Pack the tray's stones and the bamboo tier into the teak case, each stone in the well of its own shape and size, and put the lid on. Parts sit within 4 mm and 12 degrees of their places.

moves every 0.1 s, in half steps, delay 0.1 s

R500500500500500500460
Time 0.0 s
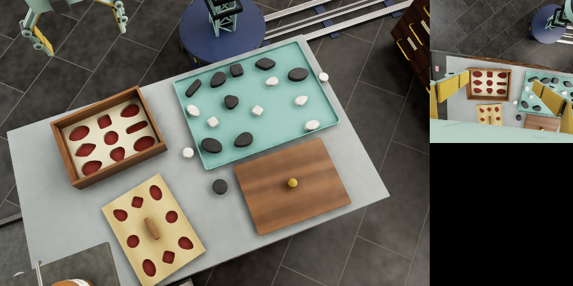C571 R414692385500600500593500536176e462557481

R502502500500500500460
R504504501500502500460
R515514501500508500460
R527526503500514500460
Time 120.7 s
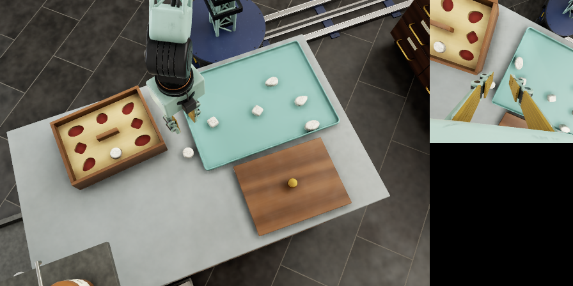C571 R474746353499600499579502561051e486584442

R584514532504504497500
R568528525
R544538518502502498500
R527542511502502498500
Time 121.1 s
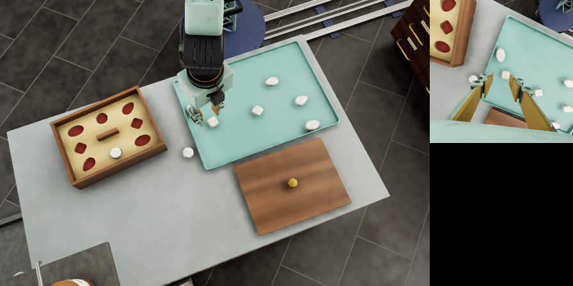C571 R491750359499600499581501559051e496581443

R511534504
R504522501
R500510500
hold
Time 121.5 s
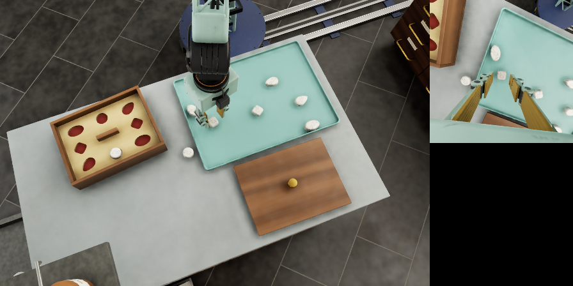C571 R493756360499600500581501558051e498585440

hold
hold
R500504500
R500510500
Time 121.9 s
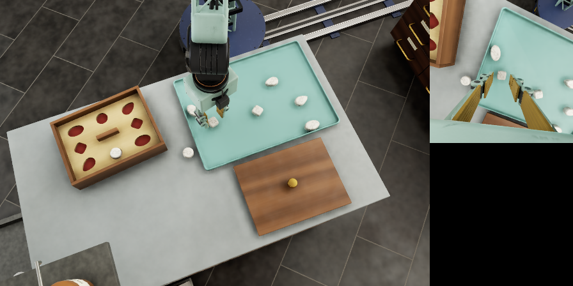C571 R493756360500600500581500558051e498585440

R500522500
R500528500
R500528500
R500522502
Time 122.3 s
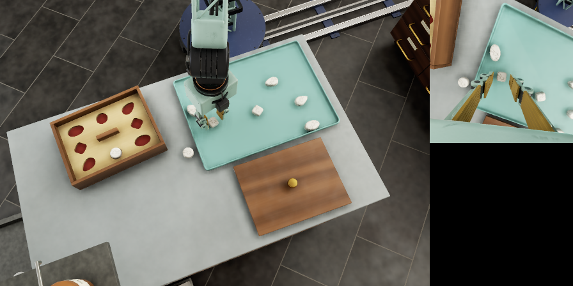C571 R493762360500600500581500558051e497588437

R500514502
R500508500
hold
R500500500500502500475
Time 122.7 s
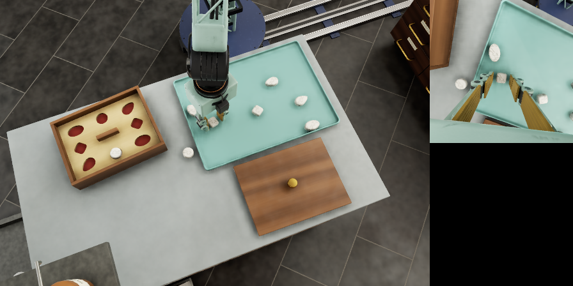C571 R493764360500600500581500558051e497589437

hold
hold
hold
hold
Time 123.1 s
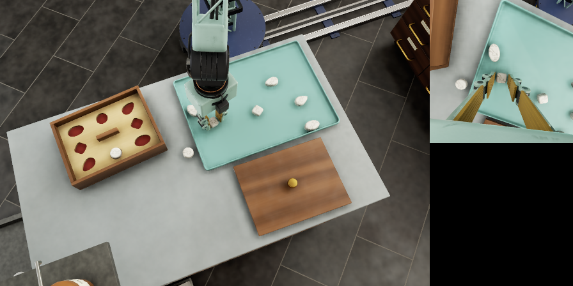C571 R493764360500600500582500558030e497589437

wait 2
R500496500500500500494
R500488500
R500470500
R498452500
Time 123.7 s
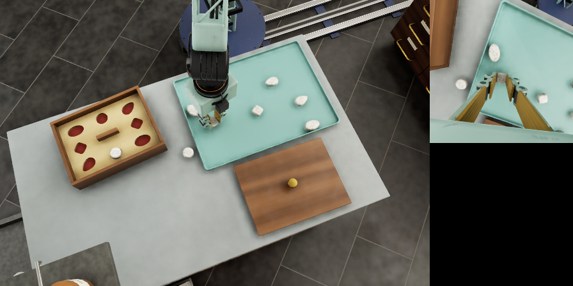C571 R493763360500600500582500558030e497588437

R489434498502498500500
R479428496502496500500
R459438490502492500500
R438454484500490500500
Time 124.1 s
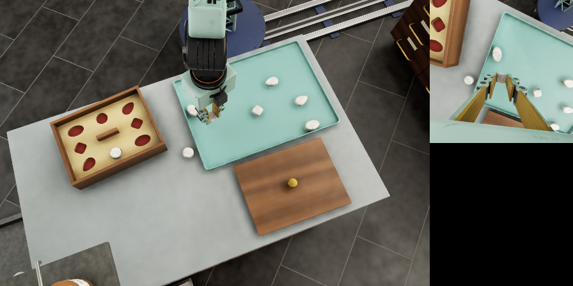C571 R490749360500600500580500559030e495580444

R416476478502486498500
R401492475502484500500
R393500474500482500500
R393502474498482502500
